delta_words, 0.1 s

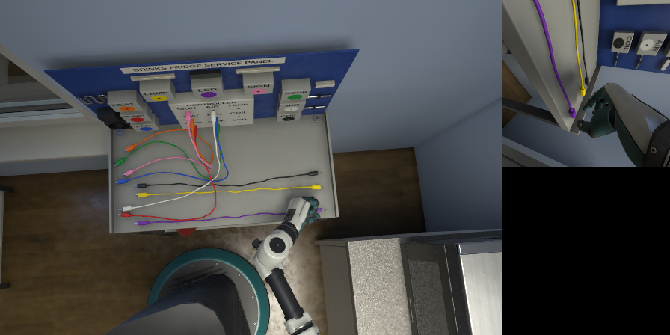R 194 1233 89, 79 61 6, -7 0 100, 10, tips 15 29 125, 15 65 125, 6 44 74, -10 40 66, -22 39 59. Base. Camera 1270, 0 98 18, 100 0 0

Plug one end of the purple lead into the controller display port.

R left 1 away 2 open 1t500500500i500500500m500500500r500500500l500500499 B500500500
